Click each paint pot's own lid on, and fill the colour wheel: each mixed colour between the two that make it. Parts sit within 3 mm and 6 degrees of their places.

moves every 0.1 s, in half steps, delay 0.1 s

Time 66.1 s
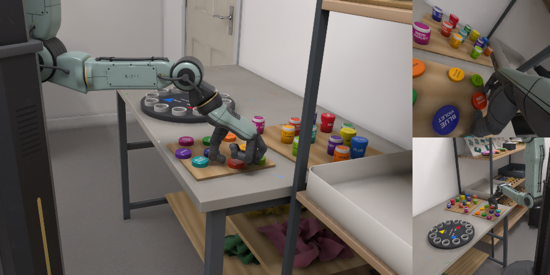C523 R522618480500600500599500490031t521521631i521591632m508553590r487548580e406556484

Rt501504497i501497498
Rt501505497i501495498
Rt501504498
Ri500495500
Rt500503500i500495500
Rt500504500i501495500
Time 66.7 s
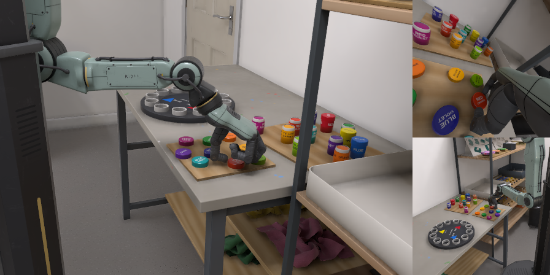C523 R522618480500600500599500489022t522527629i523583630m508553590r487548580e406556484

Rt500504500i501495500
Rt501503499i501496499m500500499r500500499
Rt501512496i502488495m500500497r500500497
Rt502521492i503481490m500500496r500500496
R508480510500496500500t502523491i504478489m500500496r500500496
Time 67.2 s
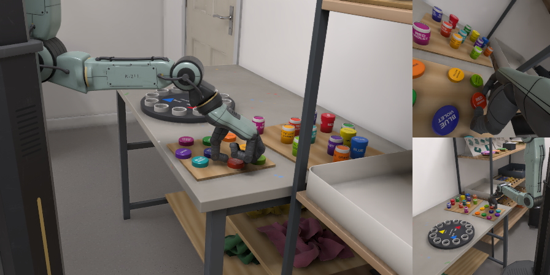C523 R522617480500600500599500490021t523528629i523582631m508553586r487548576e406556484

R521444525500490500500t502525490i504477488m500500496r500500496
R539426542500486500500m500500496r500500497
R554436558500484500500m500500496r500500497
R564454569500484500500i505477489m500500496r500501497
R569466574500486500500
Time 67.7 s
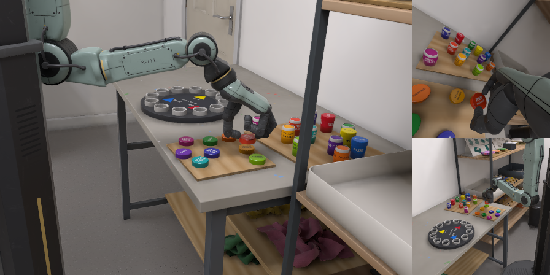C523 R535602495500600499600500503021t523528630i524582631m508553580r487549571e418556483

R570474576502484500500m500500497r500501497
R570480578502484500500m500501497
R570484578502484500500
R570488578500484500500m500501498r500502499
R570494578500484498500
